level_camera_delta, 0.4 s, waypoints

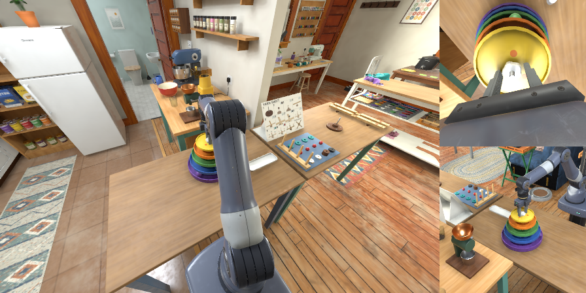R -61 529 646, 0 100 -1, 31 -1 -95, 49. Base. Head -30 42. Camera 749, 0 67 74, 100 0 0

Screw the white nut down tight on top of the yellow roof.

R500500501500399501500 B500500500
